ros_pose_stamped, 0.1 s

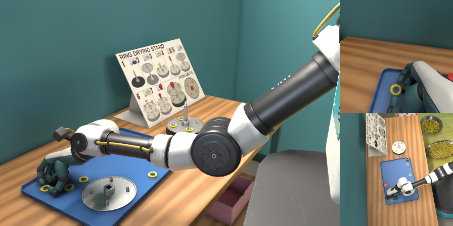R 694 -93 2, 18 53 -83, 95 -32 0, 18, tips 17 24 106, 17 70 108, 6 44 74, -10 40 66, -21 39 60. Base. Camera 137 380 502, 36 -85 -39, -92 -39 0
pose: {position: {x: 0.6936, y: -0.0932, z: 0.0015}, orientation: {x: -0.775, y: -0.560, z: -0.238, w: 0.170}}
gripper: {position: 0.0175}
thumb: {thumb_x: 0.0166, thumb_y: 0.0242, thumb_z: 0.1061}
index: {index_x: 0.0169, index_y: 0.0698, index_z: 0.1078}
middle: {middle_x: 0.0064, middle_y: 0.0436, middle_z: 0.0742}
ring: {ring_x: -0.0102, ring_y: 0.0401, ring_z: 0.0663}
little: {little_x: -0.0211, little_y: 0.0388, little_z: 0.0595}
base: {forward: 0.0000, left: 0.0000, turn_left: 0.000}

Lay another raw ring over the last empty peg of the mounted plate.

pose: {position: {x: 0.6932, y: -0.0928, z: 0.0001}, orientation: {x: -0.775, y: -0.559, z: -0.238, w: 0.172}}
gripper: {position: 0.0102}
thumb: {thumb_x: 0.0175, thumb_y: 0.0292, thumb_z: 0.1062}
index: {index_x: 0.0179, index_y: 0.0648, index_z: 0.1079}
middle: {middle_x: 0.0065, middle_y: 0.0438, middle_z: 0.0734}
ring: {ring_x: -0.0105, ring_y: 0.0402, ring_z: 0.0663}
little: {little_x: -0.0210, little_y: 0.0397, little_z: 0.0596}
base: {forward: 0.0001, left: -0.0001, turn_left: 0.000}
